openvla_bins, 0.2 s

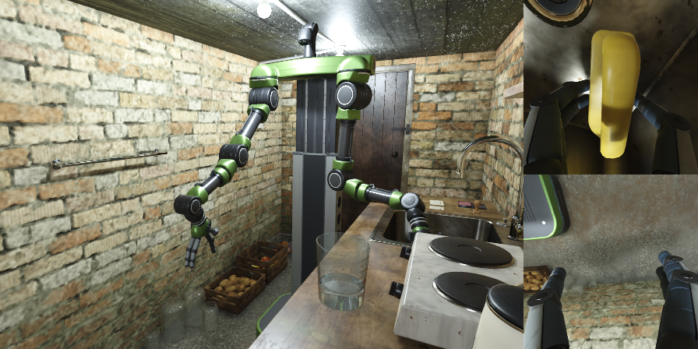R -233 321 1272, 1 99 17, -47 15 -87, 126, tips 0 -75 146, 12 74 147, -12 74 147. L 585 343 1193, 2 100 4, -6 4 -100, 52, tips 0 34 145, 12 -34 146, -12 -35 147. Camera 1326, -1 -99 -16

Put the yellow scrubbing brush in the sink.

128 128 128 128 128 128 255 128 128 128 128 128 128 128 128 128 128 133 128 128 128 128 74 128 128 128 128 128 128 128 128 128
